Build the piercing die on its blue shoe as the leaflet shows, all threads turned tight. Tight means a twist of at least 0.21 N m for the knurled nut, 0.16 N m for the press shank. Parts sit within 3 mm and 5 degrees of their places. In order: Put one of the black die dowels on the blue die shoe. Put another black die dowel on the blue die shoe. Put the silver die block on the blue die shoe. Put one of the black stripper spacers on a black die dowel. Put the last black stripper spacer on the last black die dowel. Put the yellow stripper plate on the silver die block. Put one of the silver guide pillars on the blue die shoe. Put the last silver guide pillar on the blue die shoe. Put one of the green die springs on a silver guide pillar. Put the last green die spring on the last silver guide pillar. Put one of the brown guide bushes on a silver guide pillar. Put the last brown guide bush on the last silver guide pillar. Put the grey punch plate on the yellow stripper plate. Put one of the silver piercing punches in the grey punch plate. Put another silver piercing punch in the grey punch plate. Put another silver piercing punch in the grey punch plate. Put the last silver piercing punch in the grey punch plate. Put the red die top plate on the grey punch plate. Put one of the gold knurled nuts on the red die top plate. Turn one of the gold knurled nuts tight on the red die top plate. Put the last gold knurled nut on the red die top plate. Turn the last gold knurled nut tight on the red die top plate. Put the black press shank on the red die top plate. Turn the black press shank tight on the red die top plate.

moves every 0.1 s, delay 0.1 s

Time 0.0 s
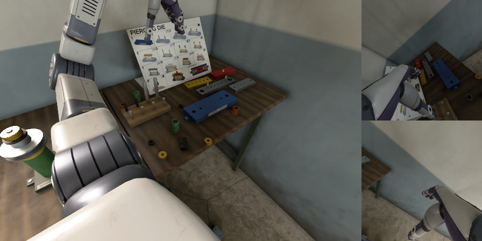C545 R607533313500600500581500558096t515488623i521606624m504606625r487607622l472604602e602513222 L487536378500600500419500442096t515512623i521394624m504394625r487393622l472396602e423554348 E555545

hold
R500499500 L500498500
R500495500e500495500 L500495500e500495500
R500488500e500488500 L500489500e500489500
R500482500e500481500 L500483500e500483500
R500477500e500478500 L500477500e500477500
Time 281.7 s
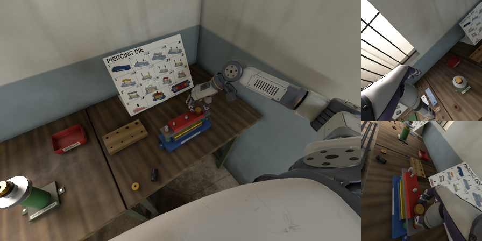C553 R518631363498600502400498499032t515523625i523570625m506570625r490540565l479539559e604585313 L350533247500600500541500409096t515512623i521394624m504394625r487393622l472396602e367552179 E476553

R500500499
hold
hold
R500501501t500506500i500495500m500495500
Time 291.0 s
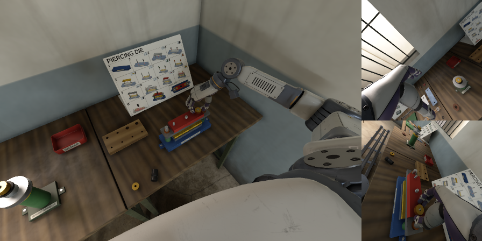C553 R518631363498600502400498491032t515523625i524570626m506570625r490540566l478539559e603586313 L350534247500600500541500409096t515512623i521394624m504394625r487393622l472396602e367552179 E476553

hold
R501501500
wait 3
R500501500500501499500t500506500i500494500m501496501
hold
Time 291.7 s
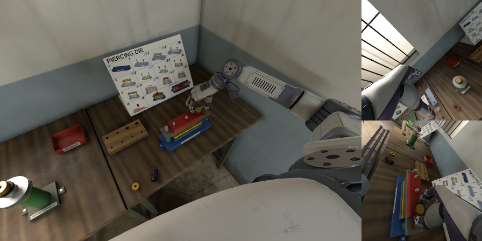C553 R518632363498600502400498491032t515523625i524570626m506570625r490540566l478539559e603586313 L350534247500600500541500409096t515512623i521394624m504394625r487393622l472396602e367552179 E476553

R499500500500502500500t500506500i500493500m500495500
Rt500505500i500498500m500500499
R501500500500502500500t500502499i500497499m500498499
R501500500500503500500t501508497i499495498m500496498r500500499l501500499
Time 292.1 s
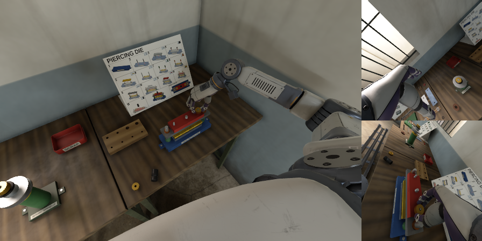C553 R518632363498600502400498493022t515528625i524565626m506566626r490540566l478539559e603586313 L350534247500600500541500409096t515512623i521394624m504394625r487393622l472396602e367552179 E476553

R500500500500511500500t501513496i499492498m500492498r500500497l501500497
R500500500500521500500t501514496i498491498
R501500500500533501500r500500497l501500497
R501500500499542501500t502514496r500500497e515497485
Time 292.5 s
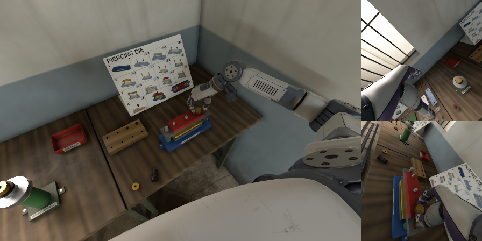C553 R518632363499600502400499507020t515530624i524564626m507565625r490540563l479539557e606585312 L350534247500600500541500409096t515512623i521394624m504394625r487393622l472396602e368552179 E476553

R501500500499547501500r500500497l500500498e509507484
R500500500499549501500r500500497l500500498
R500500500500550501500
R500500501500551501500m499493497r500501497l500501498
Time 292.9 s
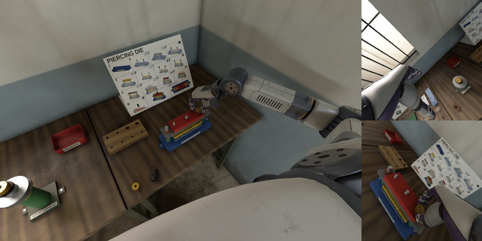C553 R518632363498600501420498560020t515530624i524564626m507565625r491540560l479539554e609586306 L350534247500600500541500409096t515512623i521394624m504394625r487393622l472396602e367552179 E476553

R500500501499552501500
R501500501499552501500
R501499501499546500500i499491497r499501499l500501499
R501499501500538500500e466524509
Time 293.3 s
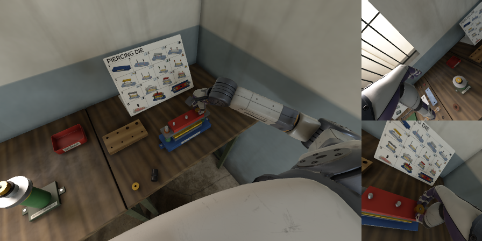C553 R518632363497600501476498597019t515530624i524564626m506565625r491541557l479540552e601599305 L350534247500600500541500409096t515512623i521394624m504394625r487393622l472396602e367552179 E476553

R501499501500524499500
R501499500500511499500r500501499l500501499
Rm500496499
hold
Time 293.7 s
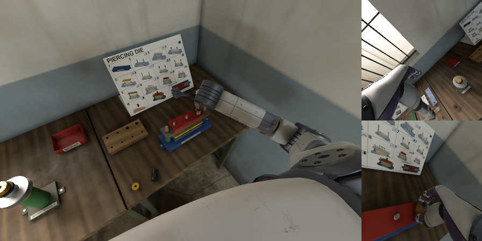C553 R518632363498600502512498599019t515530624i525563626m506564625r490541557l478541551e592605307 L350534247500600500541500409096t515512623i521394624m504394625r487393622l472396602e368552179 E476553

hold
R501499501500496500500t501508498i499495499m500497499r500501500
R501499501500490500500t500501500i500499500m500499500r500501500
R501498500500481500500t500498500i500502500m500502500r500499500
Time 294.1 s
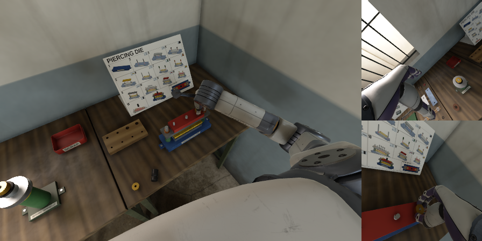C553 R518632363498600502510498599020t516529624i525564626m506564625r490542556l478542551e592605308 L350534247500600500541500409096t515512623i521394624m504394625r487393622l472396602e368552179 E476553

R501497500500472500500t499497500i500504500m500504500r500499500
R500498500500463499500t499496500i500507500m500506500r500499501l500499501
R500499500501455499500t499496500i499506500m500504500r500498503
R500500499501451500500i499503499r500499506l501498505
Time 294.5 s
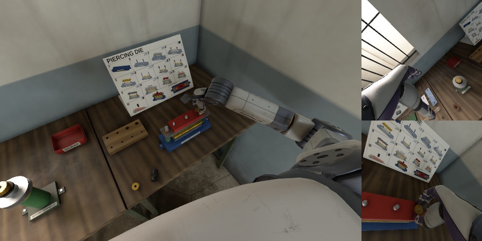C553 R518631363499600502472498596029t515525625i525569626m506569625r490541557l478541551e600598306 L350534247500600500541500409096t515512623i521394624m504394625r487393622l472396602e367552179 E476553

R500500499501450500500t500499500i499500499l501499504
R500500500500451500500m501500500r500500503l501498504
R500500500500451500500r500500502l500498503
R500500501500450501500r500500502
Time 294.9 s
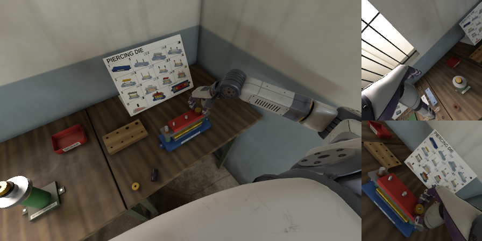C553 R518631363500600502420499560032t515523625i524570625m506570625r490540562l479539556e609586307 L350534247500600500541500409096t515512623i521394624m504394625r487393622l472396602e367552179 E476553

R499500501501452501500r500500502l500500502
R499501501501457501500r500500502
R499501500500465501500r500500502
R499501500500479501500l500501501
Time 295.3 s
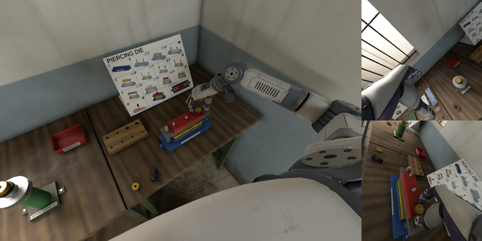C553 R518632363499600502400499504032t515523625i524570625m507570625r490540565l479538559e606585311 L350534247500600500541500409096t515512623i521394624m504394625r487393622l472396602e367552179 E476553

R500500500500491500500
hold
hold
hold
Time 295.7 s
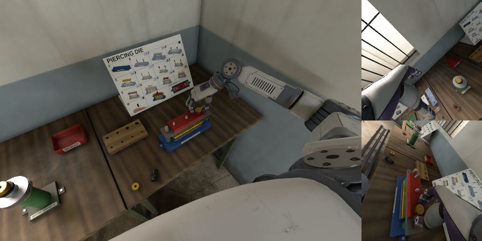C553 R518632363498600502400499491032t515523625i524570625m507570625r490540566l478539559e603586313 L350534247500600500541500409096t515512623i521394624m504394625r487393622l472396602e367552179 E476553

R500500500500501500500t500506500i500496500m500496500
hold
R500500500500502500500t500505500i500496500m500495500
R500500500500502500500t500505500i500496500m500495500
R500500500500502500500t500500499i500496500m499500500
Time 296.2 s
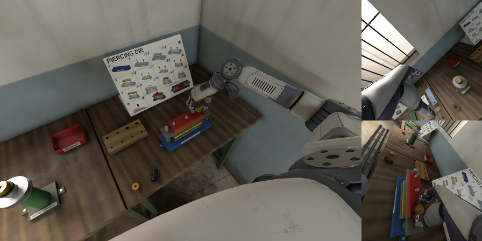C553 R518632363498600502400499492023t515528625i524566625m507566625r490540566l478539559e603586313 L350534247500600500541500409096t515512623i521394624m504394625r487393622l472396602e367552179 E476553

R500501500500503500500i500496500
R500501500500511500500t500506499i499500500m500497499
R501500500499521501500t501512498i499498499m500494498r500500498l501500498
R501500500499533501500t501510498r500500497
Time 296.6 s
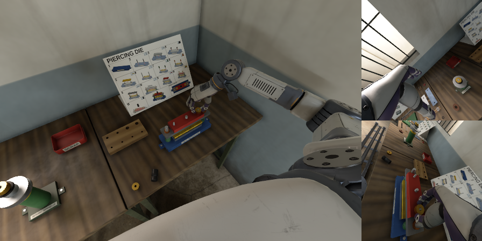C553 R518632363499600502400499498022t515528624i524564625m506566625r490540566l478539559e604586312 L350534247500600500541500409096t515512623i521394624m504394625r487393622l472396602e367552179 E476553

R500500500499542501500t501511497i499496498m500494498l501500497e515496485
R500500500500547501500i499495499m500493498r500500497e509506485
R500500500499549501500t501511497i499494498r500500497l501500498
R500500501499550501500t501512496i499493498m500491497r500500497l500500498
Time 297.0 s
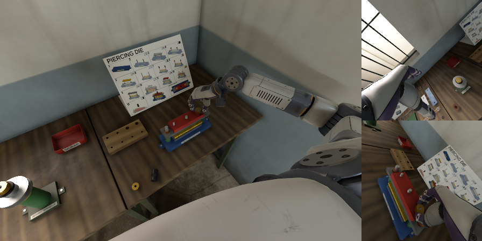C553 R518632363499600501411498546020t515530624i523565625m506566626r491540563l479539556e609585307 L350534247500600500541500409096t515512623i521394624m504394625r487393622l472396602e367552179 E476553

R500500501499552501500t502513496r500500497l500500498
R500500501500552501500l500500498
R500499501500552501500r499501497l500501498
R500499501500546500500
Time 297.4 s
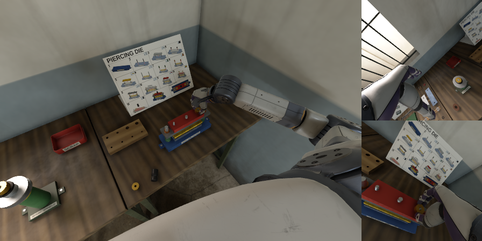C553 R518632363498600501460498591020t515530624i524565625m507565625r491540559l479539554e605594305 L350533247500600500541500409096t515512623i521394624m504394625r487393622l472396602e367552179 E476553

R500499501499538500500e465525508
R500499501500524500500t500514496m499492497r500501499l500501499
R501499501500511499500
hold
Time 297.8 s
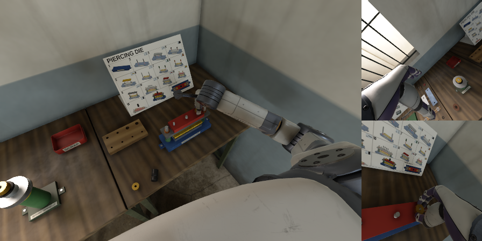C553 R518632363498600502509498600020t516530624i524564625m507565625r490541557l478541552e593605307 L350534247500600500541500409096t515512623i521394624m504394625r487393622l472396602e368552179 E476553

Rr500501499l500501499
hold
R501499501500498500500t500509498i500497499m500495498
R501499501500495500500t500502500i500499500m500499500r500500501l500499501
R501499500500488500500t500498500i500502500m500502500r500499501
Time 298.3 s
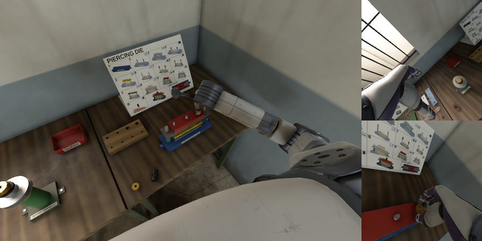C553 R518632363498600502512498599020t515529624i524564625m506565625r490542556l478542551e592606307 L350534247500600500541500409096t515512623i521394624m504394625r487393622l472396602e368552179 E476553

R501498500500479500500t500497500i500504500m500504500
R501498500500470499500t499497500i500505500m500505500
R500499500500460499500i500502500
R500500500501454499500
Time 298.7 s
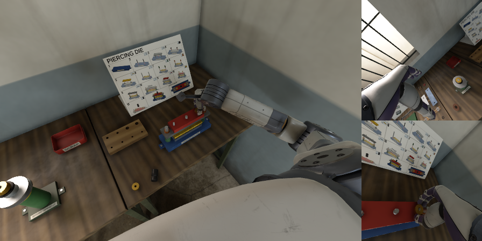C553 R518631363499600502488498599028t516526625i524568625m506568625r490541557l478541552e598601306 L350534247500600500541500409096t515512623i521394624m504394625r487393622l472396602e367552179 E476553

R500500500501451500500t500499499r500500503l501500502
R500500500500451500500i500501501r500499504l500500503
R500499500500450500500t500499500r500498504l500499503
R500499500500451501500i500501500r500500505l501497504
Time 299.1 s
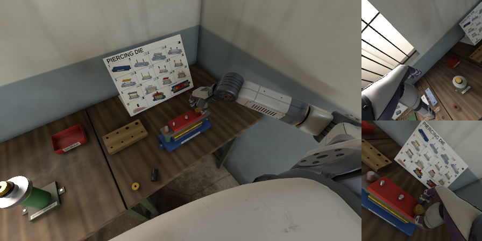C553 R518631363500600502433499574030t515524624i524569625m506570626r490541560l478541554e608588306 L350534247500600500541500409096t515512623i521394624m504394625r487393622l472396602e367552179 E476553

R500500501501451501500l501498503
R500501501501453501500r500501503l501500504
R499501500501459501500r500500502l500500502
R499501500500469501500l500500501
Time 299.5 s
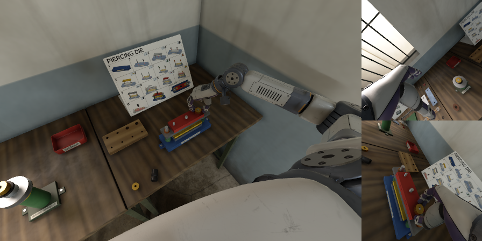C553 R518632363499600502402499519031t515524625i524570625m506570626r490540565l479539558e607584310 L350534247500600500541500409096t515512623i521394624m504394625r487393622l472396602e367552179 E476553

R499501500500483500500
hold
hold
Rt500504500i500497500m500496500
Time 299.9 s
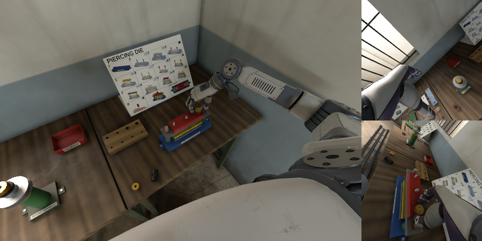C553 R518632363498600502400498491031t515524625i524570625m506570626r490540566l479539559e603586313 L350534247500600500541500409096t515512623i521394624m504394625r487393622l472396602e367552179 E476553

R501500500500501500500t500506500i500496500m500494500
R500500500500502500500i500496500m500494500
R500500500t500505500i500496500m500494500
R500500500500502500500t500500499i500496500m500499499
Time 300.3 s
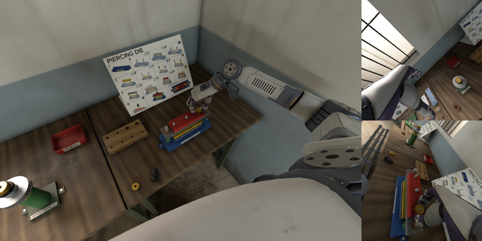C553 R518632363498600502400498492023t515528625i524566625m506566626r490540566l479539559e603586313 L350534247500600500541500409096t515512623i521394624m504394625r487393622l472396602e367552179 E476553

R500500500500503500500t500500499i500495500
R500500500499511500500t500506499i499499500m500496499
R501500500499521500500t501512498i499497499m500493498r500500498l500501498
R501500500499534500500t501513497m500493498r500500497l501501497
